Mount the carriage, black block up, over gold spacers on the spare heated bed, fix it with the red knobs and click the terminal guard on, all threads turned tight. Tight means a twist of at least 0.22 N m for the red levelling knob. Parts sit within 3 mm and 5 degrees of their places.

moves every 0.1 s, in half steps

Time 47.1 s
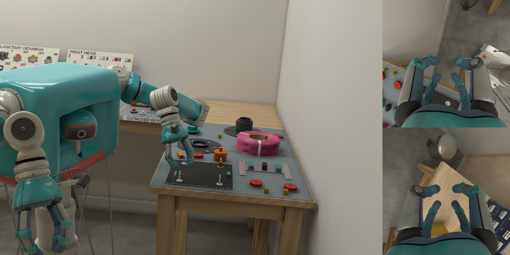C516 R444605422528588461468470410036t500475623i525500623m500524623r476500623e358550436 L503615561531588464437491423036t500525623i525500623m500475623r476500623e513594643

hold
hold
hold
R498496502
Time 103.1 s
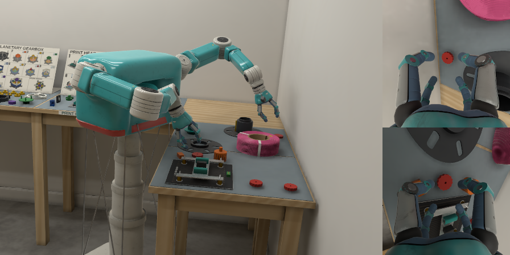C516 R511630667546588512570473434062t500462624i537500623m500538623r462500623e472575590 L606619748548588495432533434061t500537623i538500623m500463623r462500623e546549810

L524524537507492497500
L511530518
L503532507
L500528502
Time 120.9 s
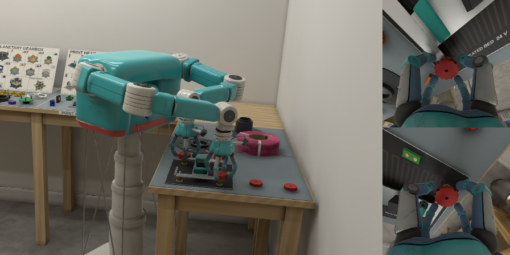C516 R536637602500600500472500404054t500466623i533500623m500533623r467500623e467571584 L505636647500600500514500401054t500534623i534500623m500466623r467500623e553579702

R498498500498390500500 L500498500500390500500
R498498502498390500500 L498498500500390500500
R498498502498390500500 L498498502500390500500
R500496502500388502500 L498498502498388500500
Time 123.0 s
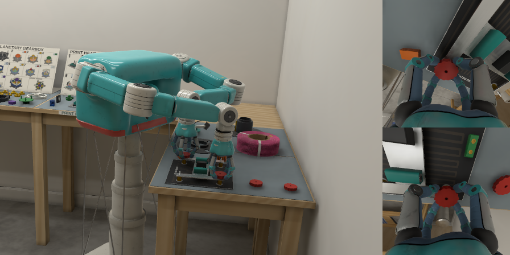C516 R536638602500600500565500424039t500474622i527500622m500526623r474500623e467571584 L505637647500600500590500457039t500526623i526500622m500474623r474500622e552583703

R498496502502610500500 L498496502500610500500
R498496502502612500500 L498496502500612500500
R498496502500612500500 L498496502502612500500
R498496502500610498500 L498496502502610500500
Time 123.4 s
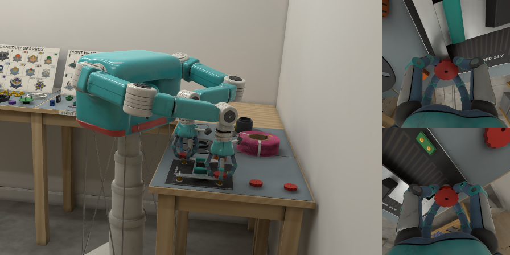C516 R536638602500600500488500401039t500474622i527500622m500526623r474500623e467571584 L505637647500600500530500405039t500526623i526500622m500474623r474500622e552580702

R498496502500610498500 L498496502500610500500
R498496500500610500500 L498496502500610500500
R498496500502610500500 L498496502500610500500
R498496502500612498500 L500496502500610500500
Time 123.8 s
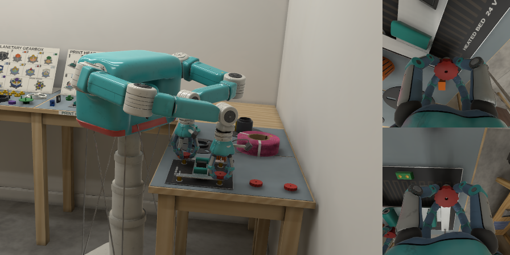C516 R536638602500600500419500442039t500474622i527500622m500526623r474500623e467571584 L505637647500600500450500414039t500526623i526500622m500474623r474500622e553577702

R498496502500610498500e502492500 L500496502500610500500
R498496502500610500500 L500496502500612500500
R498496502502610500500 L500496502500610500500e498498498
R498496502502612498500 L500496502500610500500
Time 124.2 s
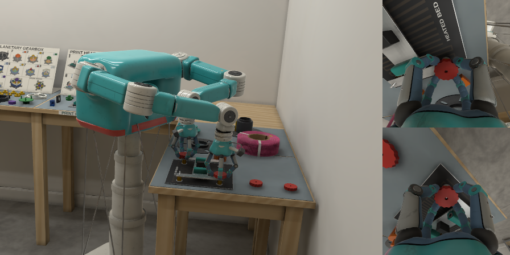C516 R536638602500600500402500521039t500474622i527500622m500526623r474500623e467570584 L505637647500600500402500479039t500526623i526500622m500474623r474500622e553575702

R498496502500610498500 L500496502500610500500
R498496502500610500500 L500496502500610498500
R498496502500610500500 L500496502500610498500
R498496502500610500500 L500496502500608500500
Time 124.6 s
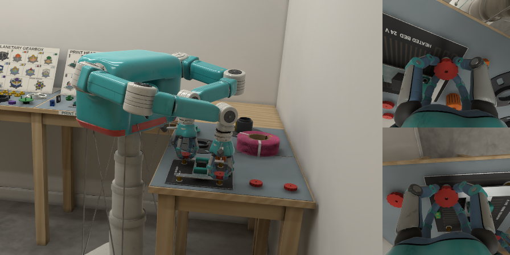C516 R536638602500600500449500586039t500474622i526500622m500526623r474500623e467570584 L505637647500600500418500557039t500526623i526500622m500474623r474500622e553573701

R498496502500610500500 L500496502500610500500
R498496502500610498500 L500496502500610500500
R498496502500610498500 L498496500500610500500
R498496502502610500500t500511496i482500493m500482493r518500493 L498496500500610500500t500487495i483500493m500518492r517500493
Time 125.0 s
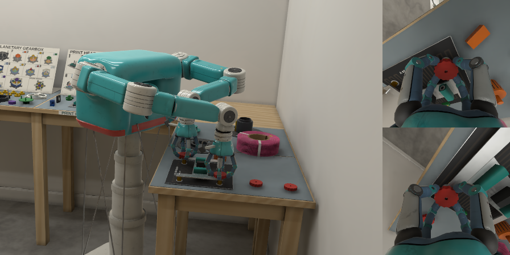C516 R536638602500600500529500596039t500474622i526500622m500526623r474500623e467570584 L505637647500600500486500599039t500526623i526500622m500474623r474500622e553571701

R498496502502610500500t500504499i494500498m500494498r507500498 L498496500500610500500t500496498i494500498m500506498r506500498
R498496502500604498500t500499500i501500500m500501500r499500500 L498496500500604500500t500501500i501500500m500499500r499500500
R498496502500566500500t500498500i502500500m500502500r498500500 L498496502500566500500t500502500i502500500m500498500r498500500
Rt500497500i503500500m500503500r497500500 L498496502500524500500t500503500i503500500m500497500r497500500
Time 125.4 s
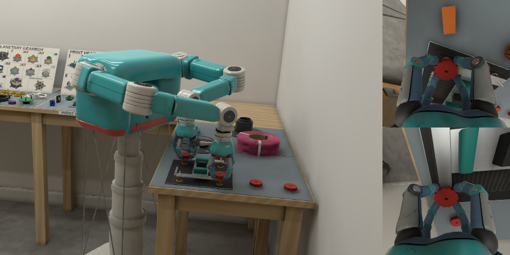C516 R536638602500600500582500558042t500472623i528500623m500528623r472500623e467570584 L505637647500600500550500586042t500528623i528500623m500472623r472500623e553570701

R500496502500504500500t500496500i504500500m500503500r497500500 Lt500504500i504500500m500496500r496500500
Rt500496500i504500500m500504500r495500500 Lt500505500i505500500m500496500r496500500
Rt500497500i503500500r496500500
R498498502500492500500t500498500i502500500 L500498502500492500500m500498500
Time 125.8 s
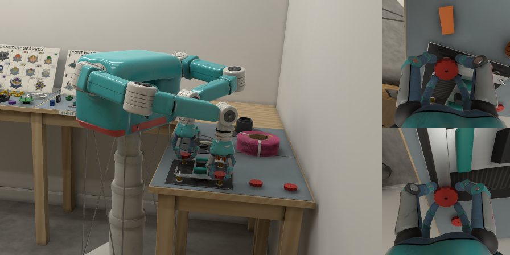C516 R536638602500600500584500554051t500468623i532500623m500532623r467500623e467570584 L505637647500600500554500584052t500533623i533500623m500468623r468500623e552570701

R498498500500454500500 L500498502500454500500
R498498500498412500500m500501500 L498498500500412498500
R498496500498394500500 L498498500498394498500r499500500
R498496502500392500500 L498496502498392500500
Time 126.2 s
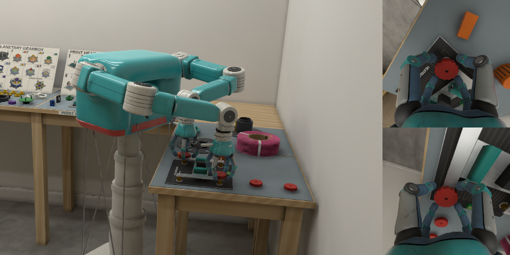C516 R536638602500600500544500590053t500467623i533500623m500533623r466500623e467570584 L505637647500600500503500600053t500534623i534500623m500467623r467500623e552571701

R500496502500390500500 L500496502500390500500
R500498502498390500500 L500498502500390500500
R498498500498390500500 L498498502500390500500e503516505
R498498502498390500500 L498498502500388500500
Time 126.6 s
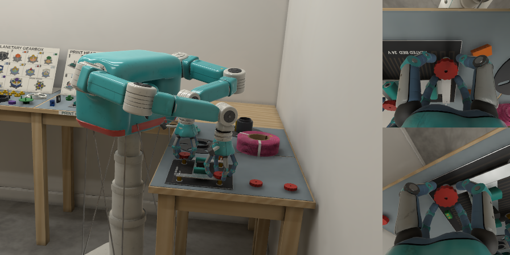C516 R536638602500600500464500593053t500467623i533500623m500534623r466500623e467571584 L505637647500600500428500570053t500534623i534500623m500467623r466500623e553573701

R500496502500390500500 L500498500500390498500
R500496500500388500500 L500496500498390498500
R498498500498390500500 L498496502498390500500
R498496502498390500500 L498498502500390500500
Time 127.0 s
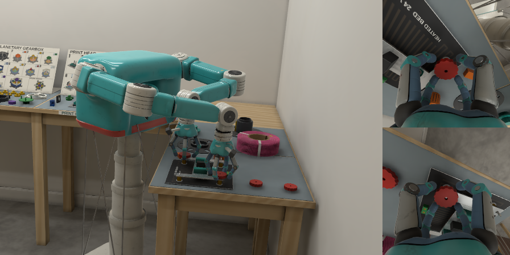C516 R536638602500600500411500546053t500467623i533500623m500534623r466500623e467571584 L505637647500600500400500505053t500534623i534500623m500467623r466500623e553574702

R498496502498390500500 L500498500500390500500
R498496500500390500500 L498498500498390500500
R498498500500390500500 L498498502498390498500
R500498502498390500500 L498498502500388500500
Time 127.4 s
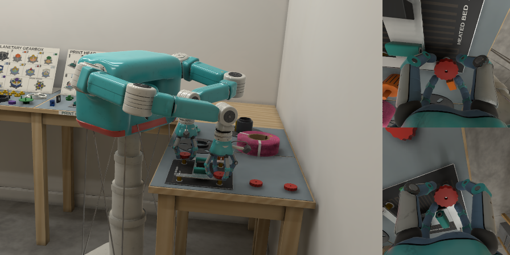C516 R536638602500600500411500455053t500467623i533500623m500534623r466500623e467571584 L505637647500600500437500422053t500534623i534500623m500467623r466500623e553576702

R500496502498390500500 L498496502500390500500
R500496502500390500500 L500496502500390500500
R498496502500390500500 L500498502500392500500e499518504
R498498502498390500500 L500498500500390498500
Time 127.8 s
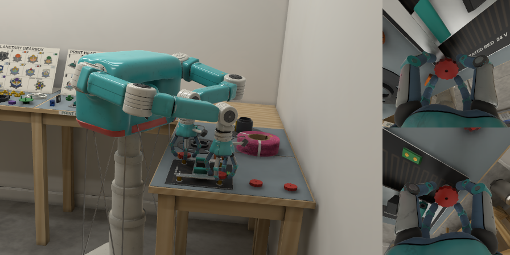C516 R536638602500600500463500407053t500467623i533500623m500534623r466500623e467571584 L505637647500600500505500400053t500534623i534500623m500467623r466500623e553579703

R498498500498392500500 L498498502500390498500
R498498500498390500500 L498498502498390500500
R500496500500390500500 L498498502498390500500
R500496502500390502500 L498496502500390500500
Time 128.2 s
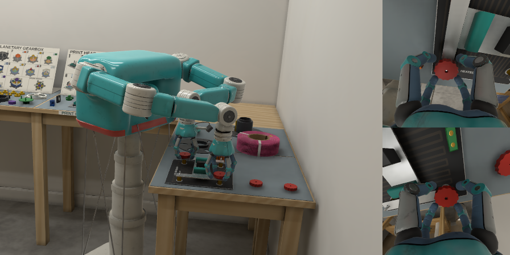C516 R536638602500600500552500414053t500467623i533500623m500534623r466500623e467571584 L505637647500600500583500444053t500534623i534500623m500467623r466500623e552582703

R498496502498390502500 L498496500500390500500
R498496502498388500500t500503500i497500500m500496500r505500500 L500498500500390500500t500496500i497500500m500504500r503500500
R498496502500390500500t500504500i496500500m500495500 L500498502500390500500i496500500m500505500r504500500e493526503
R500498502500398500500t500504500m500495500r505500500 L498498502500398498500t500495500
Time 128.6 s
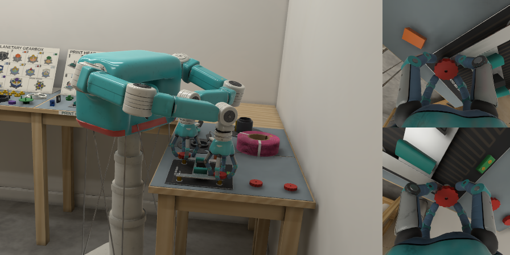C516 R536638602500600500598500481048t500469623i531500623m500531623r469500623e467571584 L505637647500600500597500523048t500531623i532500623m500469623r468500623e552587704

R500498502500436500500t500504500i496500500m500495500r505500500 L498498500500436498500t500495500i496500500m500505500r504500500
Rt500504500i496500500m500495500r505500500 L498498500500478500500t500496500i496500500m500505500r504500500
R498496502500496500500t500504500i496500500m500499500r501500500 Lt500499500
Rt500502499i496500499m500495498r506500498 L500498502500500500500t500501500i496500501m500499500r504500501
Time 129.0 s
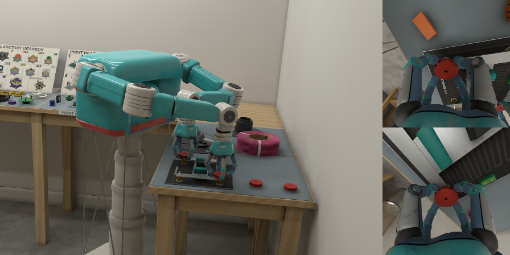C516 R536638602500600500600500509042t500473623i528500623m500528624r472500624e467571584 L505637647500600500587500550042t500528623i528500623m500472624r472500623e551588703

Rt500509496i487500495m500485494r516500493 Lt500493498i492500498m500510497r508500498
R500498502500508500500t500515494i479500491m500476490r525500489 L498498502500508500500t500486495i483500493m500519492r517500493
R500496502500546500500t500516493i477500489m500475488r525500488 L498498502500546500500t500482492i476500488m500526487r524500488
R498496502500586500500i478500490m500476489 L498496502500586500500i477500489m500525488r523500489
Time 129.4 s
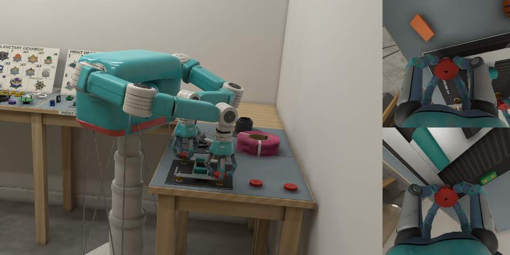C516 R536638602500600500600500495039t500474622i526500622m500526623r474500623e467571584 L505637647500600500593500537039t500526623i526500622m500474623r474500623e551588703

R498496502500604500500 L498496502500606500500
R498496502500608500500 L498496502500608500500
R498496502500610498500 L498496502500608500500
R498496502500610498500 L498496502500610500500
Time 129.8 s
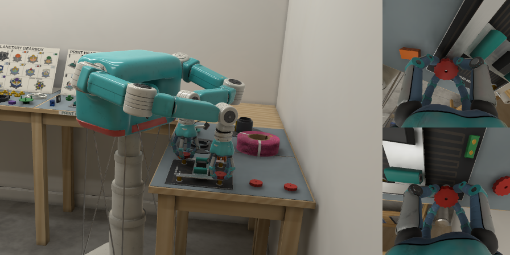C516 R536638602500600500565500424039t500474622i526500622m500526623r474500623e467571584 L505637647500600500591500458039t500526623i526500622m500474623r474500622e552583703

R498496502500608500500 L498496502500608500500
R498496502502608500500 L498496502500610500500
R498496502502608498500 L500496502502610500500
R498496502500608498500 L500496502502608500500
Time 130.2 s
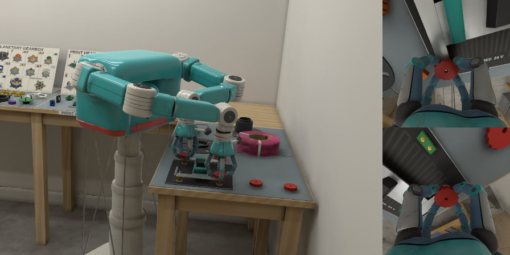C516 R536638602500600500490500400039t500474622i526500622m500526623r474500623e467572584 L505637647500600500531500405039t500526623i526500622m500474623r474500622e552579702

R498496502500610500500 L500496502500608500500
R498496502500610500500 L500496502500610500500
R498496502502610500500e500492500 L498496502500610500500
R498496502502610500500 L500496502500610500500
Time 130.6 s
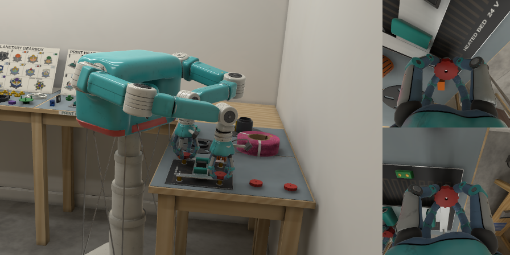C516 R536638602500600500421500439039t500474622i526500622m500526623r474500623e467571584 L505637647500600500452500412039t500526623i526500622m500474623r474500622e553577702

R498496502500610500500 L500496502500610500500
R498496502500608498500 L500496502502610500500
R498496502500610498500 L500496502502610500500
R498496502500610500500 L498496502500610500500
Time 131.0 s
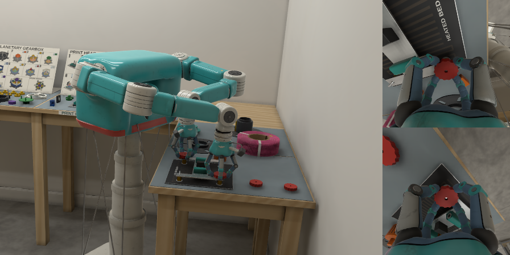C516 R536638602500600500400500506039t500474622i526500622m500526622r474500623e467570584 L505637647500600500406500466039t500526623i526500622m500474623r474500622e553574702

R498496502500610500500 L498496502500610500500
R498496502500610498500 L498496500500610500500
R498496502502608498500 L498496500500610500500
R498496502502608500500 L498496502500608500500
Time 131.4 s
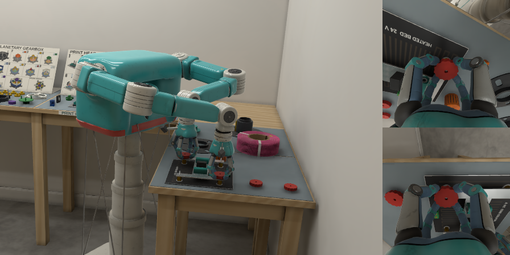C516 R536638602500600500445500583039t500474622i526500622m500526622r474500623e467570584 L505637647500600500416500554039t500526623i526500622m500474623r474500622e553572701

R498496502500610500500 L498496500500608500500
R498496502500610500500 L498496500500610500500
R498496502500608498500 L498496502500610500500
R498496502500608498500t500512495i483500493m500482492r518500492 L498496500500610500500t500487495i483500493m500519492r517500493
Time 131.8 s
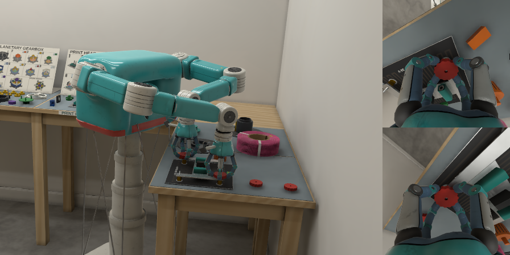C516 R536638602500600500524500597039t500474622i526500622m500526622r474500623e467570584 L505637647500600500483500598039t500526623i526500622m500474623r474500622e553571701

R498496502502608500500t500504499i494500498m500493498r507500498 L498496500500608500500t500496498i494500498m500507498r506500498
R498496502502602500500t500499500i501500500m500501500r499500500 L498496502500602500500t500501500i501500500m500499500r499500500
R498496502500564500500t500498500i502500500m500502500r498500500 L498496502500564500500t500502500i502500500m500498500r498500500
Rt500497500i503500500m500503500r497500500 L498496502500524500500t500503500i503500500m500497500r497500500
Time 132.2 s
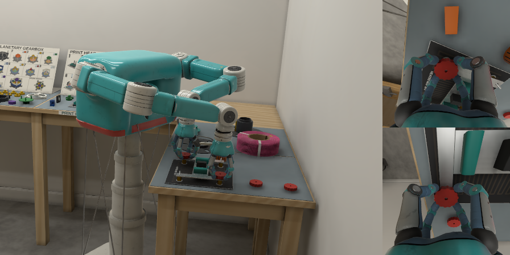C516 R536638602500600500579500561043t500472623i528500622m500528623r471500623e467570584 L505637647500600500548500588043t500528623i528500623m500472623r472500623e553570701

Rt500496500i504500500m500503500r497500500 Lt500504500i504500500m500496500r496500500
Rt500497500 Lt500504500i504500500m500495500r496500500
Rt500498500i503500500m500503500r497500500 Lt500503500
R500496500500494500500t500498500 L498498500500492500500i502500500r498500500
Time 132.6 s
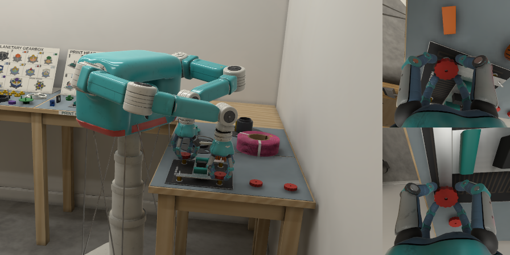C516 R536638602500600500580500560049t500468623i532500622m500531623r469500623e467570584 L505637647500600500550500587052t500532623i532500623m500467623r468500623e553569701

R500496500500456500500i502500500m500502500r498500500 L498498500500454500500e502510502
R500496502500412500500 L498498502500414500500t500501500r499500500
R498498502498392500500 L500498502500394498500
R498498502498392500500 L500496502500392498500
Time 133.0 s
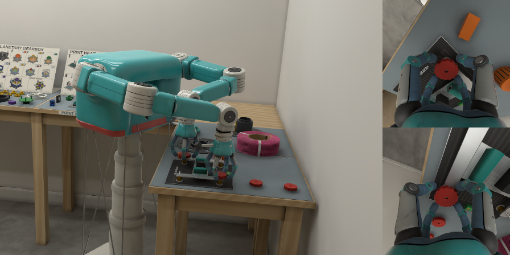C516 R536638602500600500547500588053t500467623i533500622m500533623r467500623e467570584 L505637647500600500509500600054t500533623i533500623m500466623r467500623e553571701

R498498502500390500500 L498498502500390500500
R500496500500390500500 L498498502498390500500
R500496500498388500500 L500498500498390500500
R498496502498390500500i500500501 L500496500500390500500
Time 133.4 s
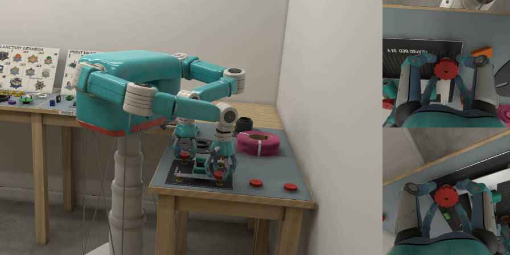C516 R536638602500600500467500595053t500467623i533500622m500533623r467500623e467571584 L505637647500600500433500574054t500534623i533500623m500466623r467500623e553572701

R498498502500390500500 L500496502500390500500
R498498500500390500500 L498498502500390500500
R498498502498390500500 L498498502500390498500
R498496502498390500500 L498498502500392498500
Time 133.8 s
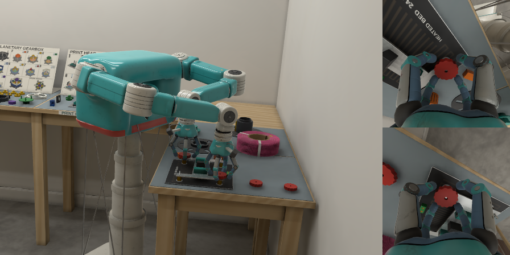C516 R536638602500600500408500540053t500467623i534500623m500533623r467500623e467571584 L505637647500600500400500500054t500534623i533500623m500466623r467500623e553574701

R498496500500390500500 L498498502498390500500e501516504
R500496500500390500500 L500498500498390500500
R500498502498390500500 L500496500500390500500
R498498502498390500500 L498496502500390500500
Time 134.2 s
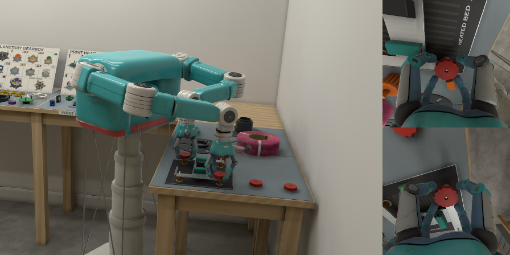C516 R536638602500600500413500451053t500467623i533500623m500533623r467500623e467571584 L505637647500600500439500421054t500534623i533500623m500466623r467500623e553577702

R498496502500388500500 L498498502500390498500
R500496500500390500500 L498498502500390498500
R500498500498392500500 L498498500498390500500
R498498502498390500500 L498498502498392500500
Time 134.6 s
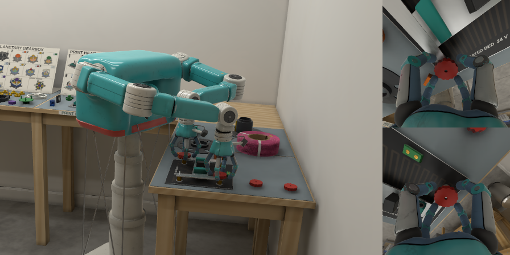C516 R536638602500600500478500402053t500467623i533500623m500533623r467500623e467571584 L505637647500600500518500402054t500534623i533500623m500466623r467500623e553579702

R498496502500390500500 L500496502500392500500
R498496502500388500500 L498496500500390500500
R500496500498390500500 L498498500500390498500e496522501
R500496500498390500500 L498498502500390498500
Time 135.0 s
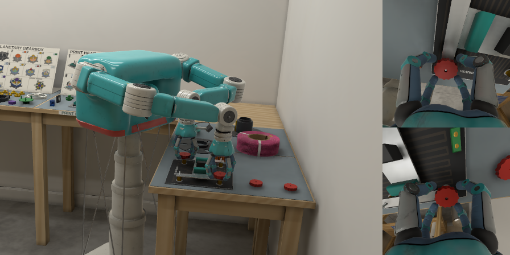C516 R536638602500600500557500418053t500467623i533500623m500533623r467500623e467571584 L505637647500600500584500446054t500534623i533500623m500466623r467500623e552582703

R498496502498390500500 L500498502500390500500
R498498502500390502500t500503501i495500500m500496500r504500500 L500498502498390500500t500497500i497500500m500504500r504500500
R500498502500390502500t500504501m500495500r505500500 L498498502498392500500t500496500i496500500m500505500
R500496502498398500500t500504500i494500500r505500500 L498496502500398500500t500496500m500505500r505500500
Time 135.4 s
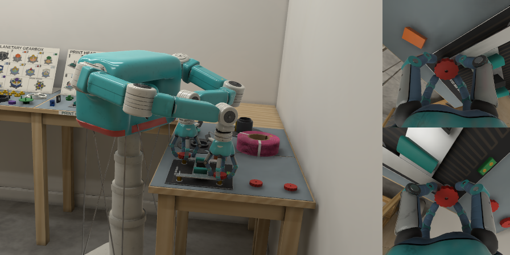C516 R536638602500600500599500486048t500469623i530500623m500531623r469500623e467571584 L505637647500600499597500524049t500531623i531500623m500469623r469500623e552586703

R498496502498436500500t500506500i494500500m500495500r505500500 L498498500500434500500t500496500i496500500m500505500r504500500
R498496500500476500500t500503500i498500500m500498500r502500500 L498498500t500496500i496500500m500505500r504500500
Rt500505498i492500497m500493498r507500498 Lt500496500i496500500r504500500
Rt500511495i483500492m500484493r517500493 Lt500498499i497500499m500504499r504500499
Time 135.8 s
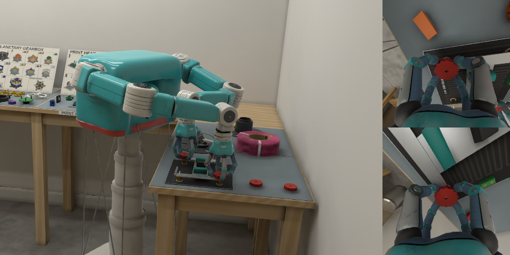C516 R536638602500600500599500515042t500473623i527500624m500528623r472500623e467571584 L505637647500600500586500551042t500528623i528500623m500473623r472500623e551588704

R498498502500508500500t500517492i475500487m500476488r524500488 L500498502500508500500t500491497i487500496m500514495r514500495
R498496502500544500500i476500488m500477489r523500489 L500498502500544500500t500485494i479500491m500523490r522500490
R498496502500584500500i477500489m500478490 L500496502500584500500t500484493i477500489m500525488r524500489
R498496502500602500500 L498496502500602500500
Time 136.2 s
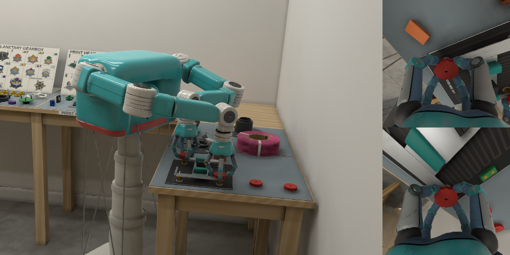C516 R536638602500600500600500492039t500474622i526500622m500526622r474500622e467572584 L505637647500600500595500530039t500527623i526500622m500474623r474500623e552586703

R498496502500604498500 L498496502500604500500
R498496502500606498500 L500496502500606500500i478500490
R498496500502606500500 L500496502500606500500
R498496500502606500500 L498496500500608498500
